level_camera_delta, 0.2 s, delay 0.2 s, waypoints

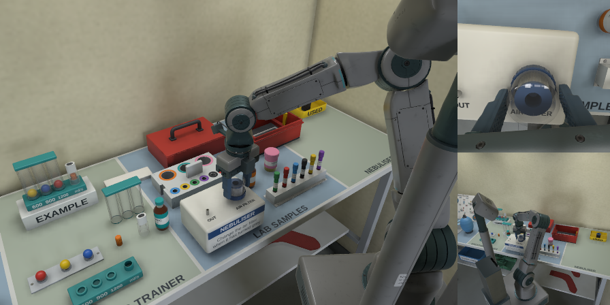R 29 615 713, -1 100 0, 72 0 70, 61. Camera 736, 1 57 82, 100 -1 0

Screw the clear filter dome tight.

R500500500501478500481
